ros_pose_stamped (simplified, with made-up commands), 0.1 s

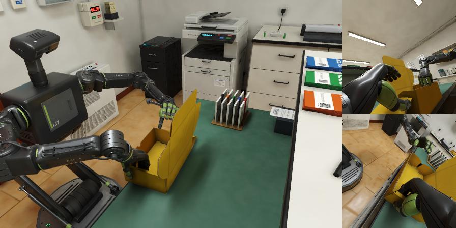R 547 -121 841, 1 -10 -99, -6 99 -10, 4, tips 17 38 123, 22 56 125, 4 57 124, -12 57 121, -27 57 109. L 525 157 892, 27 -92 -29, -40 17 -90, 66, tips 19 -4 124, 21 -86 125, 4 -85 125, -13 -86 122, -27 -88 109. Base. Camera 967 -601 1460, -40 76 -52, 90 44 -5
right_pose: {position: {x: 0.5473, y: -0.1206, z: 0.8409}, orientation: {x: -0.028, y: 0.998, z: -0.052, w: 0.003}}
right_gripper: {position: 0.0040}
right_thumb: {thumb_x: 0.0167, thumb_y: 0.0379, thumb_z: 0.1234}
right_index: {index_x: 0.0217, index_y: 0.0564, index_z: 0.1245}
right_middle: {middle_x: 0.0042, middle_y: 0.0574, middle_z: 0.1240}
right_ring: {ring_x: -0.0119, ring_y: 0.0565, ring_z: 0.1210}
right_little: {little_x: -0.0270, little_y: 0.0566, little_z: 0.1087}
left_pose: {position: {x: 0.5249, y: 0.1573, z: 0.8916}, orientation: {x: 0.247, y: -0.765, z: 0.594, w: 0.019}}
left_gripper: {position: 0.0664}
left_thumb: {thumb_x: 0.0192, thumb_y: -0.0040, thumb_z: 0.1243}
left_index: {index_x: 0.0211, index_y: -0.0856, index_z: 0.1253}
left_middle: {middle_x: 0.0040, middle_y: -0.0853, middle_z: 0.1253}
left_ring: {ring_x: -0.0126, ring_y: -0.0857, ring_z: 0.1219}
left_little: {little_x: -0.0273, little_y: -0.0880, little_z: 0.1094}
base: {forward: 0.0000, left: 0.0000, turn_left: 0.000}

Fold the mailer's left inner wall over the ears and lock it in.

right_pose: {position: {x: 0.5462, y: -0.1196, z: 0.8350}, orientation: {x: -0.030, y: 0.998, z: -0.054, w: 0.000}}
right_gripper: {position: 0.0000}
right_thumb: {thumb_x: 0.0186, thumb_y: 0.0684, thumb_z: 0.1085}
right_index: {index_x: 0.0206, index_y: 0.0428, index_z: 0.1195}
right_middle: {middle_x: 0.0042, middle_y: 0.0551, middle_z: 0.1231}
right_ring: {ring_x: -0.0116, ring_y: 0.0538, ring_z: 0.1200}
right_little: {little_x: -0.0271, little_y: 0.0566, little_z: 0.1087}
left_pose: {position: {x: 0.5281, y: 0.1441, z: 0.8925}, orientation: {x: 0.220, y: -0.809, z: 0.544, w: 0.038}}
left_gripper: {position: 0.0670}
left_thumb: {thumb_x: 0.0172, thumb_y: -0.0040, thumb_z: 0.1243}
left_index: {index_x: 0.0209, index_y: -0.0857, index_z: 0.1253}
left_middle: {middle_x: 0.0040, middle_y: -0.0854, middle_z: 0.1253}
left_ring: {ring_x: -0.0126, ring_y: -0.0858, ring_z: 0.1219}
left_little: {little_x: -0.0273, little_y: -0.0873, little_z: 0.1094}
base: {forward: 0.0000, left: 0.0001, turn_left: 0.000}
